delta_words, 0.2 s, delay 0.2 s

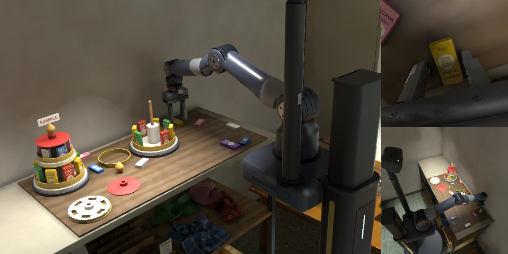R -114 835 1944, 0 100 -1, -81 -1 -58, 50. Base. Camera 890, -3 42 91, 100 6 0

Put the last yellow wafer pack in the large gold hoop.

R down 13 tipaway 0 B500500500
